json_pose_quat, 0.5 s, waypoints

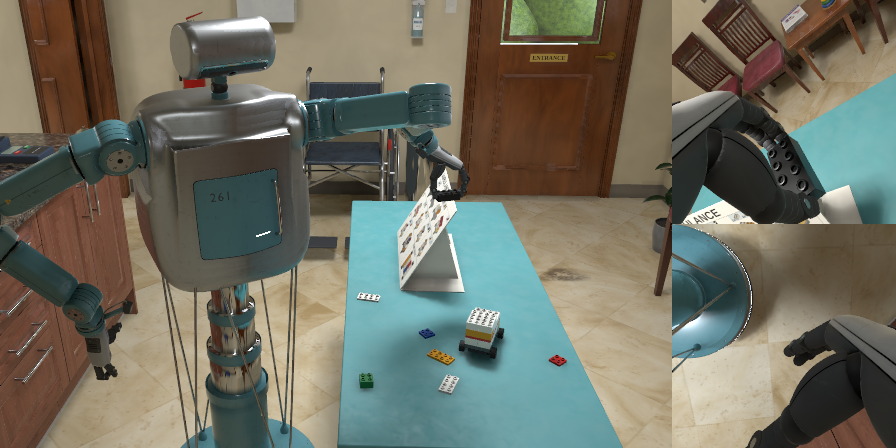R -3 -303 767, -73 41 -55, 45 -33 -83, 96, tips 15 -12 123, 21 106 124, 4 106 125. L 106 599 1057, 0 0 -100, -25 -97 -1, 57, tips 15 -12 125, 21 -84 125, 4 -84 125. Base. Camera 1472 -440 1707, -82 42 -40, 46 89 0
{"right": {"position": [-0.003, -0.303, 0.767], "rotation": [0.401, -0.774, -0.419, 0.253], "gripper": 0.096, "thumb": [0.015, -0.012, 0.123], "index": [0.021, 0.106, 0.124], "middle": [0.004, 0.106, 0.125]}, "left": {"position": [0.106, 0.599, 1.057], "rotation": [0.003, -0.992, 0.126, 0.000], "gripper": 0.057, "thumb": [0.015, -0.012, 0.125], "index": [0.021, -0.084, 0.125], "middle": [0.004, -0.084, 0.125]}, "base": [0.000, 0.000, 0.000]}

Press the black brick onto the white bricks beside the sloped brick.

{"left": {"position": [0.280, 0.582, 0.957], "rotation": [-0.001, -0.940, 0.340, -0.002], "gripper": 0.042, "thumb": [0.018, -0.051, 0.114], "index": [0.020, -0.057, 0.120], "middle": [0.004, -0.069, 0.122]}}
